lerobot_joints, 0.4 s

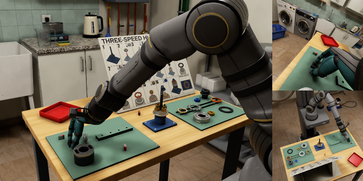R joints -50 28 -25 111 61 3 -13, 514 249 13, 5 37 -93, 99 -13 0, 15, tips 13 20 105, 13 59 105, 5 36 62. Torso joints 530. Base. Camera -116 465 422, 77 -54 -36, -56 -83 3
{"j1.pos": -50.2, "j2.pos": 28.4, "j3.pos": -25.3, "j4.pos": 110.6, "j5.pos": 61.0, "j6.pos": 3.3, "j7.pos": -13.1, "grip.pos": 19, "thumb_x.pos": 12.7, "thumb_y.pos": 20.0, "thumb_z.pos": 104.8, "index_x.pos": 13.0, "index_y.pos": 59.2, "index_z.pos": 105.4, "middle_x.pos": 5.1, "middle_y.pos": 36.3, "middle_z.pos": 62.4, "t1.pos": 530.3, "forward.pos": 0.0, "left.pos": 0.0, "turn_left.pos": 0.0}

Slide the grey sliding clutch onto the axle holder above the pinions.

{"j1.pos": -50.2, "j2.pos": 28.3, "j3.pos": -25.3, "j4.pos": 110.6, "j5.pos": 61.0, "j6.pos": 3.3, "j7.pos": -13.1, "grip.pos": 3, "thumb_x.pos": 12.8, "thumb_y.pos": 27.7, "thumb_z.pos": 104.9, "index_x.pos": 13.0, "index_y.pos": 50.2, "index_z.pos": 105.4, "middle_x.pos": 4.7, "middle_y.pos": 36.5, "middle_z.pos": 61.9, "t1.pos": 530.3, "forward.pos": 0.0, "left.pos": 0.1, "turn_left.pos": 0.0}
